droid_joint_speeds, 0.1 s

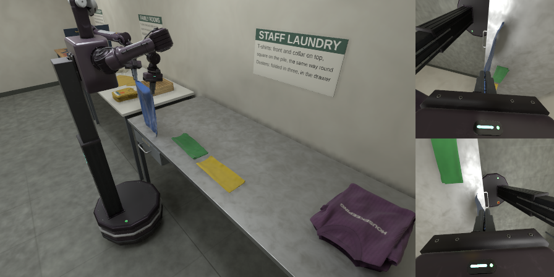R joints 115 41 -110 130 -76 24 87, 314 -135 1151, -21 0 -98, -98 1 21, 2. L joints 123 71 -121 134 -61 29 71, 318 149 1171, -18 -47 -86, 98 0 -21, 2. Torso joints 901. Base. Camera -225 -1499 1693, 48 69 -54, 81 -59 -4

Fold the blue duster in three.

[0.00, 0.03, -0.01, 0.02, 0.00, -0.01, -0.01, 0.96, 0.00, 0.00, 0.01, 0.01, 0.00, 0.00, 0.02, 0.96, 0.000, 0.000, 0.000, 0.00]
